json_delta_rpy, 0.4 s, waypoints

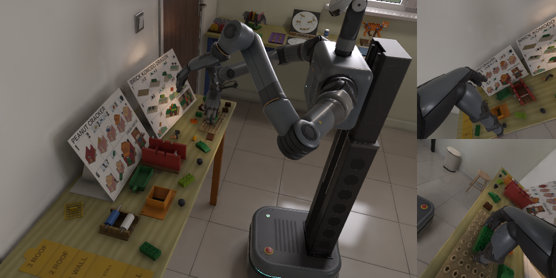R 508 -188 27, 0 -2 -100, 20 98 -2, 58, tips 16 5 124, 27 80 124, 6 79 124, -13 42 57. L 540 247 424, 0 0 -100, -100 0 0, 96, tips 17 13 122, 29 -106 123, 6 -107 125, -18 -107 121. Camera 424 1286 977, 5 -81 -59, -99 -12 7

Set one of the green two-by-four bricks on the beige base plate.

{"right": {"position": {"x": -0.2, "y": -0.3, "z": -4.1}, "rotation": {"roll": 0.0, "pitch": 0.5, "yaw": 0.0}, "grip": 0.45, "thumb": {"thumb_x": 2.3, "thumb_y": 30.8, "thumb_z": -3.3}, "index": {"index_x": -0.8, "index_y": -13.8, "index_z": -1.7}, "middle": {"middle_x": 0.0, "middle_y": -13.9, "middle_z": -2.4}, "ring": {"ring_x": 0.1, "ring_y": 0.0, "ring_z": -0.1}}, "left": {"position": {"x": 2.7, "y": -0.4, "z": -1.0}, "rotation": {"roll": 0.0, "pitch": 0.1, "yaw": 0.0}}}
